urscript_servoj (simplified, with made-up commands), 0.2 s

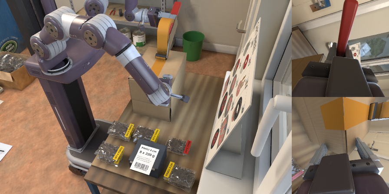R joints 9 48 28 64 -126 -71 -49, 515 -86 208, -9 79 -61, -8 61 79, 94. L joints 18 3 53 129 -20 -94 63, 445 234 357, 100 -4 -1, 0 -42 91, 26. Torso joints 751. Base. Camera 743 -815 896, -30 66 -69, 93 36 -6
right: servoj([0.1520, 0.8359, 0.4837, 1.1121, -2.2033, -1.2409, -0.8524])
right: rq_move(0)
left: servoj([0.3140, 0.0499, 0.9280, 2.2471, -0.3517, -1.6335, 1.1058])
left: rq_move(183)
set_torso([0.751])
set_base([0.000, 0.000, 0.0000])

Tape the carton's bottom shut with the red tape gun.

right: servoj([0.1397, 0.8321, 0.4895, 1.1207, -2.2286, -1.1953, -0.8318])
left: servoj([0.5482, 0.1149, 0.9198, 2.1608, -0.5768, -1.6033, 1.1240])
left: rq_move(208)
set_torso([0.750])
set_base([0.000, 0.000, 0.0003])
